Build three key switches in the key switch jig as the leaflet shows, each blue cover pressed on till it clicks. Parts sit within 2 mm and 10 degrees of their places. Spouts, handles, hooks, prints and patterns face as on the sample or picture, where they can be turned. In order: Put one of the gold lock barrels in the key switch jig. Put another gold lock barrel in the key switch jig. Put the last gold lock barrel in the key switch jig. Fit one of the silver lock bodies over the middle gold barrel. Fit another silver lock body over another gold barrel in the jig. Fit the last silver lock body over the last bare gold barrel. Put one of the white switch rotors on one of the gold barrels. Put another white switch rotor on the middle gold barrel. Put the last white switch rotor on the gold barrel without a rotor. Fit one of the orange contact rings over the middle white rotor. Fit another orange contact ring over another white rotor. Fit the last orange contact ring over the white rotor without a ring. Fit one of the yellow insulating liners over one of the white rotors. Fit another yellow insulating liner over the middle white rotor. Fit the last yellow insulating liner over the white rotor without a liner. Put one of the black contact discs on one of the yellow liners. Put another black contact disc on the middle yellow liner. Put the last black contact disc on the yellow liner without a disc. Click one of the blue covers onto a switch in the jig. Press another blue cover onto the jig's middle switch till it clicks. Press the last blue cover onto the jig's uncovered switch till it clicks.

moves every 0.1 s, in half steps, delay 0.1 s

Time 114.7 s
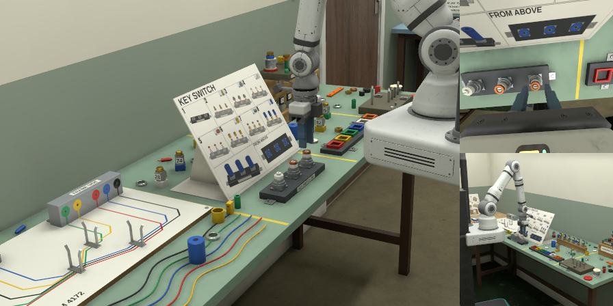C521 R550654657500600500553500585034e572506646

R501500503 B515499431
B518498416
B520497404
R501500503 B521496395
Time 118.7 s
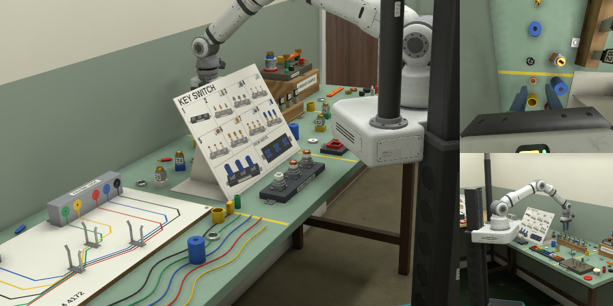C521 R479655733501600500592499460037e546544692

R489510495499504502500
hold
hold
hold
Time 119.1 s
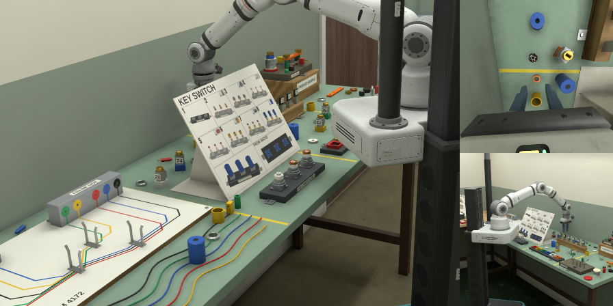C521 R477657733500600500591500458037e544549691

hold
R500514500
R500532500
R500550500
R500558500
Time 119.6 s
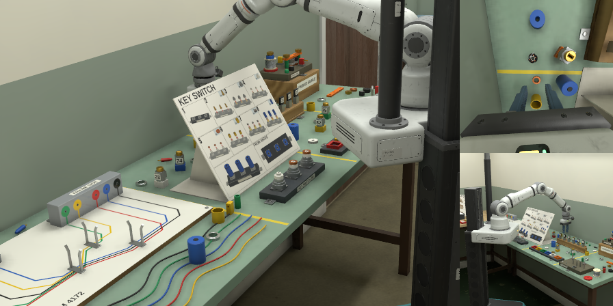C521 R477661733500600500591500458037e543550692

R503556499
R503548499
R500532500
R500520500
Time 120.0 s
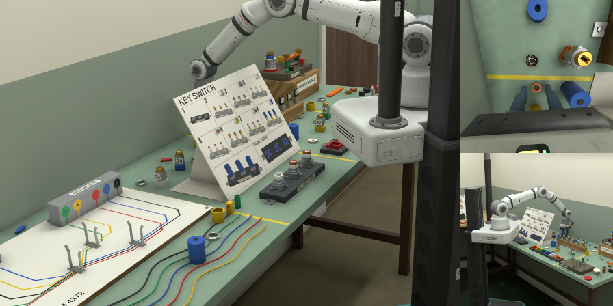C521 R477672732500600500591500458037e541558693

hold
hold
R500500500
R500500500500498500478
hold
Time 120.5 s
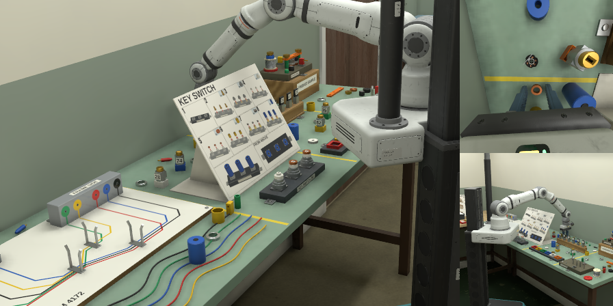C521 R477673733500600500591500458037e541560693

hold
hold
hold
hold
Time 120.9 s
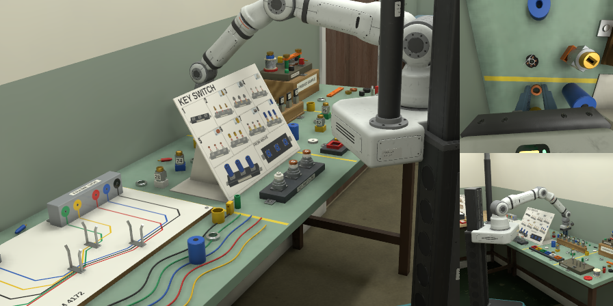C521 R477673733500600500591500459022e541560693

R500500500500500500491
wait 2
R500484500
R500464500
R500430500
R502406494
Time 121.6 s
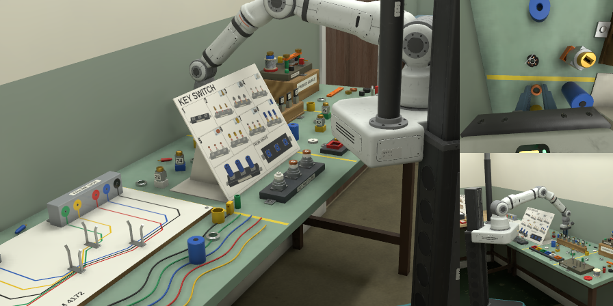C521 R477670733500600500591500459022e541558693

R504386480
R509384458500496500500
R513384438500494500500
R518386425500492500500
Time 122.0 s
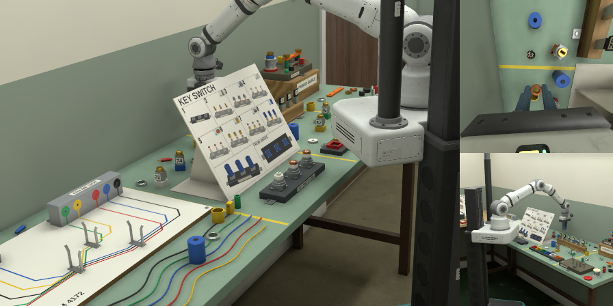C521 R478650729500600500591500459022e545541689

R522388420499492497500
R525388417499492497500
R527388420498492499500
R528388421500492500500
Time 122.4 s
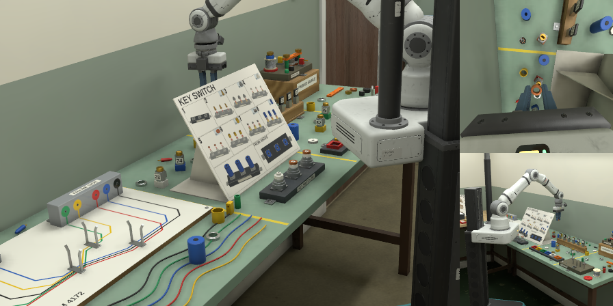C521 R482627713500600500594500465022e553521677

R530394422500492500500
R531406420499492497500
R537434411499492497500
R545462402498490499500
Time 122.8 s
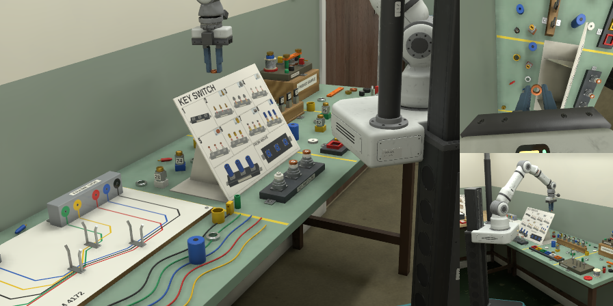C521 R488606697500600501595501470022e565505666

R555486388500488500500
R560498382500488500500
R560514386498488499500
R556530396498490499500
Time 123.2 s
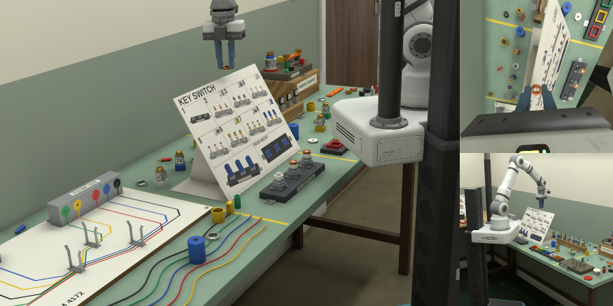C521 R499601676500600501597501477022e576495654

R552558405498490499500
R548582410500490500500
R547596411500490500500
R547596413500490500500
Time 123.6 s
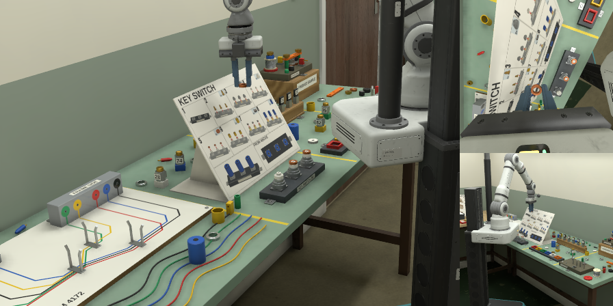C521 R509612655500600500599500485022e579493647

R549594414498490499500
R549596412498490499500
R547596413498492499500
R544592414500492500500
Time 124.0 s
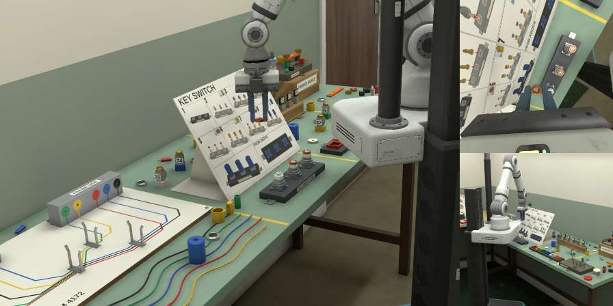C521 R519632638500600500600500492022e572497640

R538580425500492500500
R532566438500492500500
R519546458
R513528475
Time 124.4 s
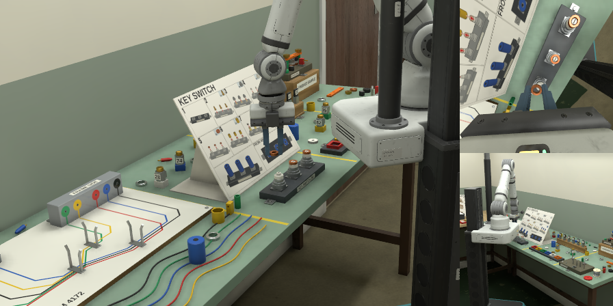C521 R527649622500600501600500497022e562504629

R505512487
hold
hold
hold
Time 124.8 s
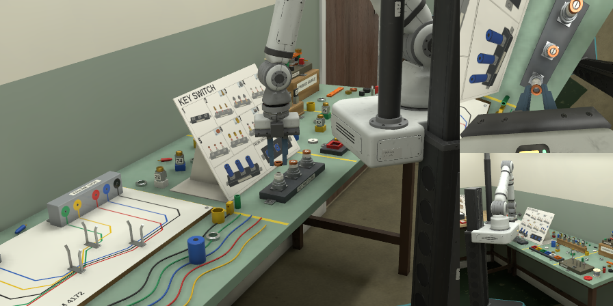C521 R528652619500600500600500498022e560507626

R500508500498498499500
R501516498
R501522498
R501522498
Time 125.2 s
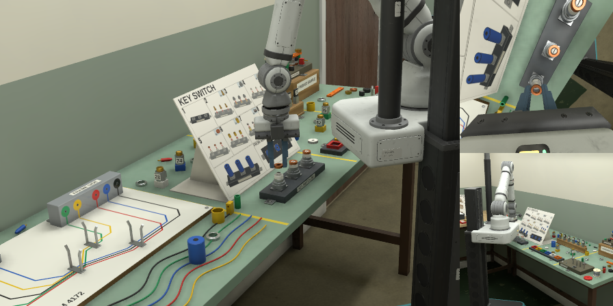C521 R528654618501600500600499498022e558508626

R501520498
R498516499499500502500
R500512500
R502508501
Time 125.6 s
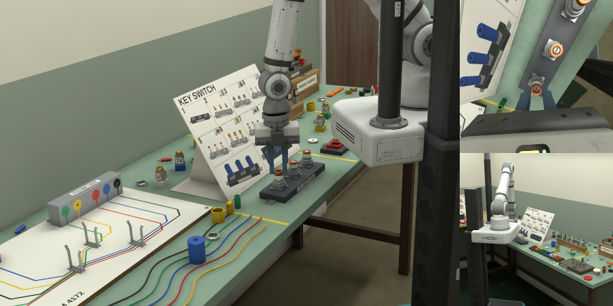C521 R528658618500600499600500498022e555511625

R500504500
hold
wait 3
R499500502500500500512
hold
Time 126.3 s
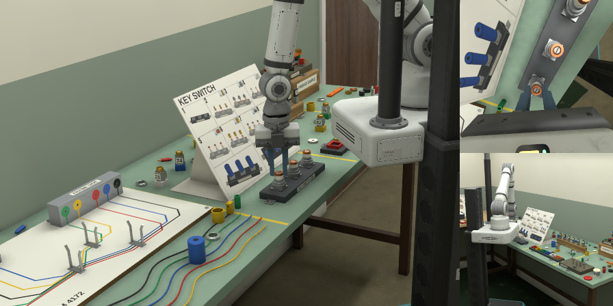C521 R528659618500600499600500498022e554512625

hold
hold
hold
hold
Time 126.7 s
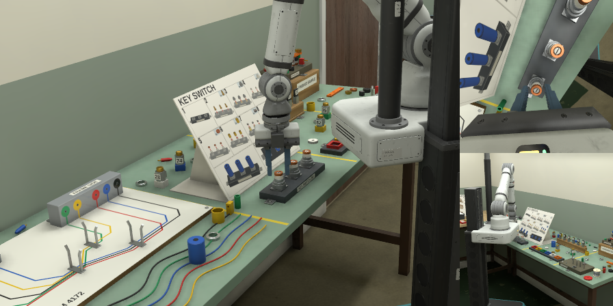C521 R528659618500600499600500498034e554512625

R500496500
R496484498
R492470494502498501500
R474466479502490501500
R454472459500482500511
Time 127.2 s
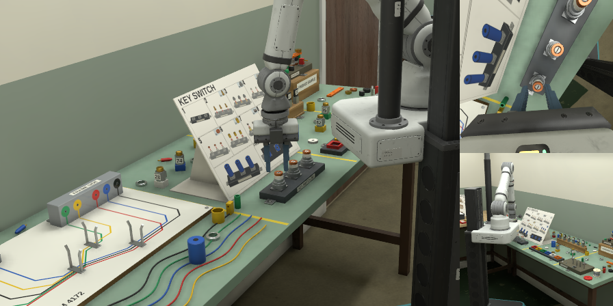C521 R527655618500600500600500499034e556510625

R425486435500472500500
R404500417500462500500
R392510406500458500500
R389514407498458499500
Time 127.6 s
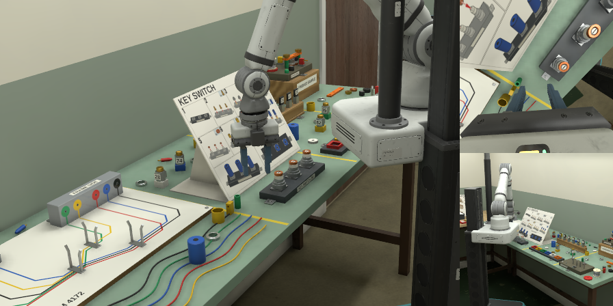C521 R511653604500600500598500521045e555512620

R403516416498462499500
R419516430500468500500
R443514450500478500500
R463510469499486502500
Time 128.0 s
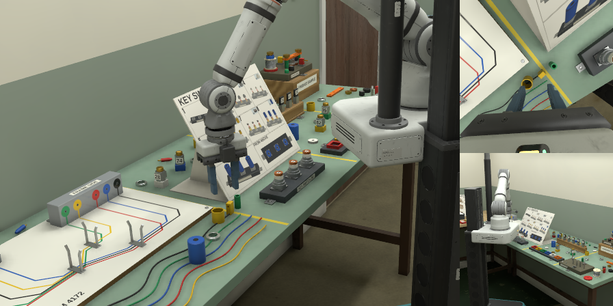C521 R493656588501600501590499544045e548525611

R484504487
hold
hold
R499500502
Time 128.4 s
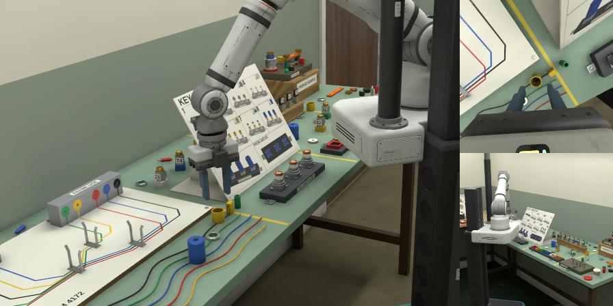C521 R490657585500600500588500548045e546529609

hold
hold
R500512500
R500526500
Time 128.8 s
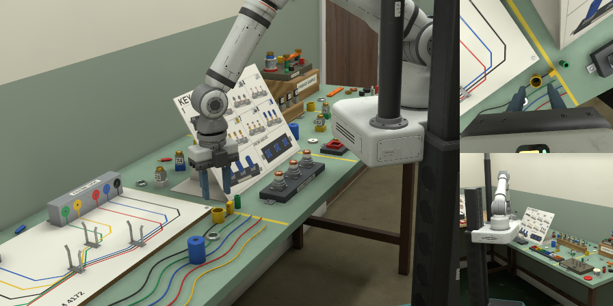C521 R489657585500600500588500548045e546529609

R498542499
R498550499
R500550500
R502542501
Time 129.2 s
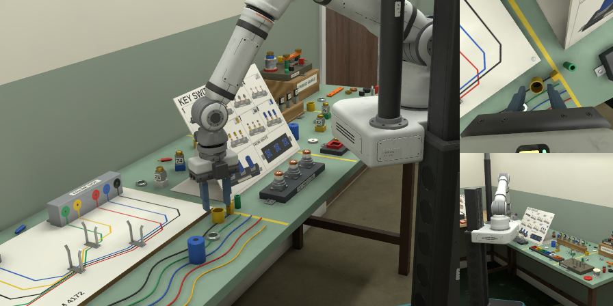C521 R489666585500600500588500548045e543534608

R500526500
R500516500
hold
hold
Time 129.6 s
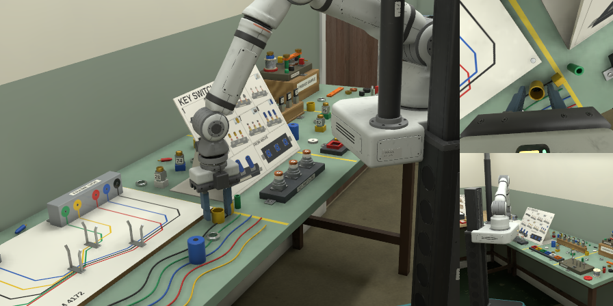C521 R489671585500600500588500548045e541538607

hold
R502500501500498500481
hold
R500500500
hold
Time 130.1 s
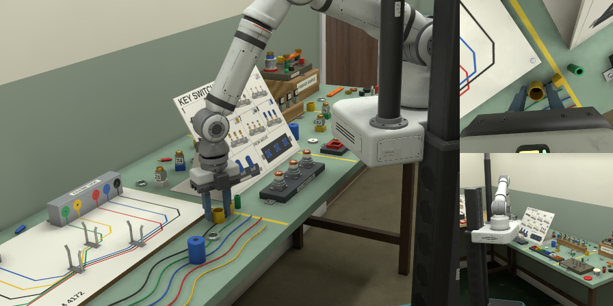C521 R489671585500600500587500549035e541538607

hold
hold
R500500500500500500495
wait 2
R500486500
R500468500
R500438500
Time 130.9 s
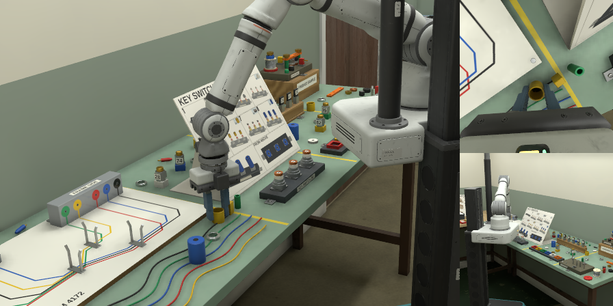C521 R489671585500600500587500549030e541538607

R502418501
R510418508
R521434517
R543458537
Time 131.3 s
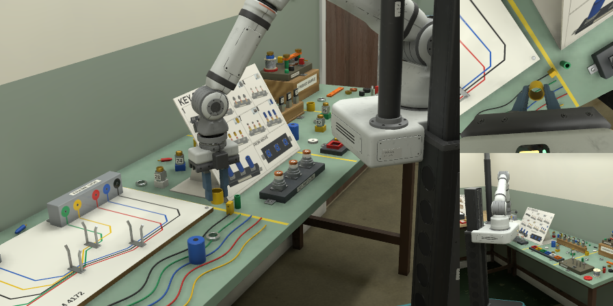C521 R490656585500600500587500549030e546528609

R565478557
R586490575
R597492584
R600494587
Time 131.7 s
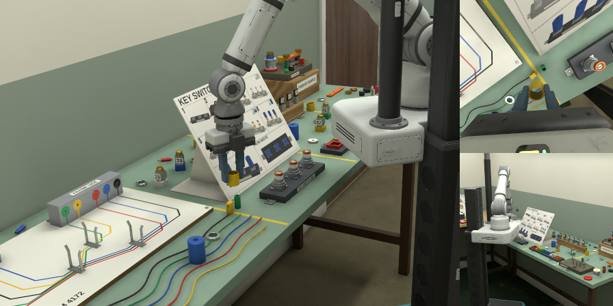C521 R502651596499600500587501549030e553517615

R597496585
R584496574
R569496559
R549496540
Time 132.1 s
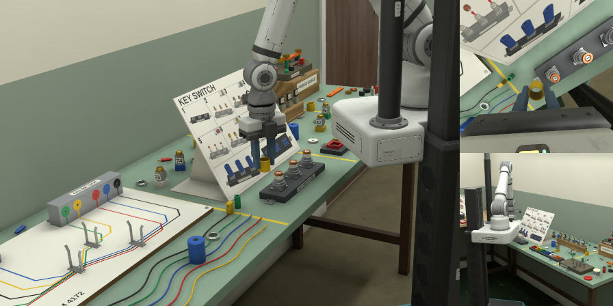C521 R521650612499600500587501549030e560507623

R531498526
R512500512
hold
R500500500
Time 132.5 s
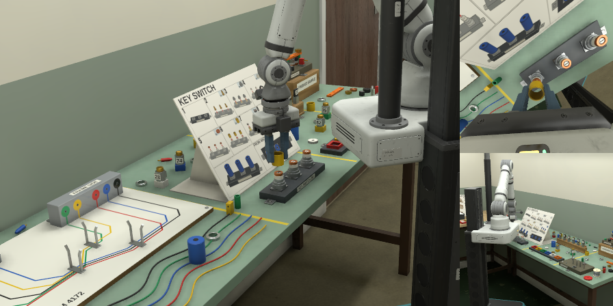C521 R528649618500600500587500549030e562505627

hold
hold
R500508500
R501518498
R501524498
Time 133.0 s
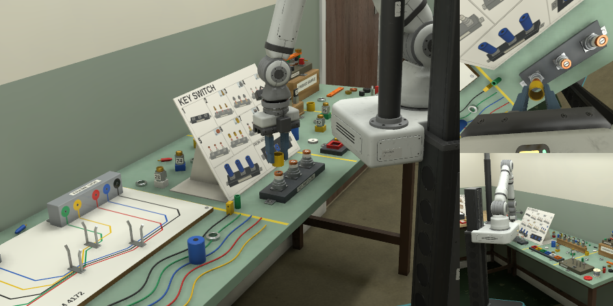C521 R528650618500600500587500549030e562505627

R500524500
R500526500
R500528500
R500530500
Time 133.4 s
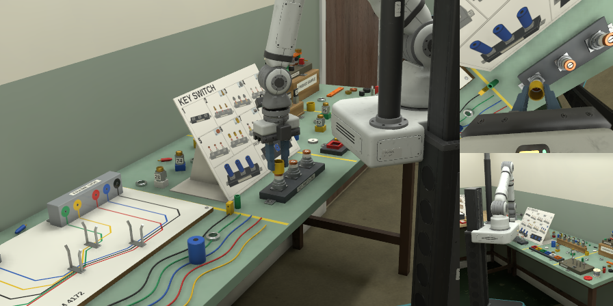C521 R528656618500600500587500549030e558509626

R500528500
R502520501
R500512500
hold
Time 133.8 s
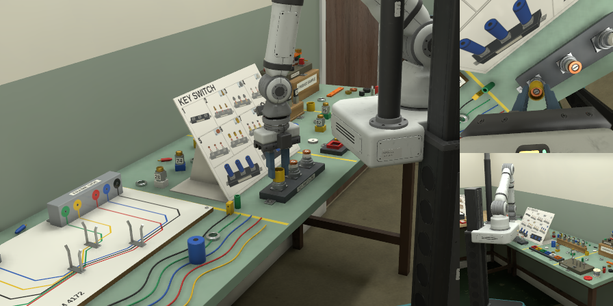C521 R528661618500600500587500549030e554513625

hold
hold
R500500500500500500512
hold
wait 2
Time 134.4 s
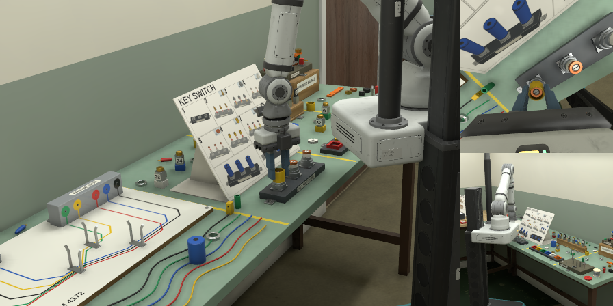C521 R528661618500600500587500549032e553513624

hold
hold
R500490500
R500476500
R497450503
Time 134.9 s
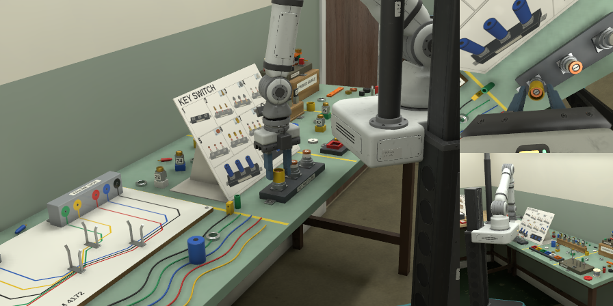C521 R528660618500600500587500549042e554513624

R493422512500502500500
R481402531500504500503
R466396557498504499500
R452398575498506499500
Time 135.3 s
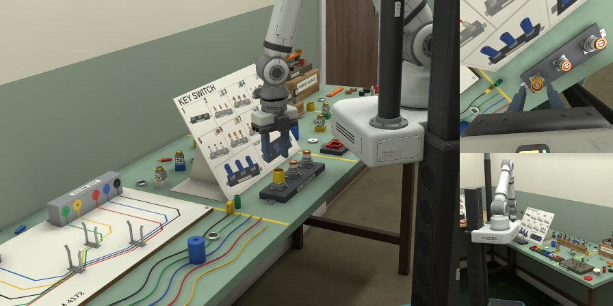C521 R526646621500600500588500548042e564503629

R444398583500506500500
R443398585503506499500
R441398584503506499500
R440398583500508500500
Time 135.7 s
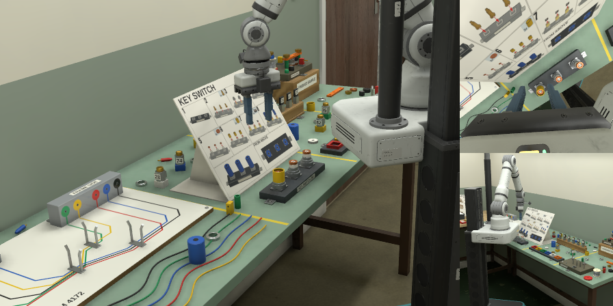C521 R516625637500600500590500544045e575495640

R440398583500508500500
R440408583500506500500
R439426585500506500500
R434452592500508500500
